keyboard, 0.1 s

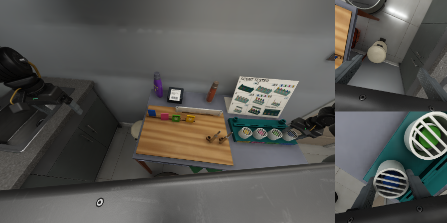R 759 646 280, 0 100 0, -72 0 69, 57. L -420 374 262, 0 100 0, -100 0 -3, 110. Base. Camera 712, 0 82 58, 100 0 0

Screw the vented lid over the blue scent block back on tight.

R> e6 x10
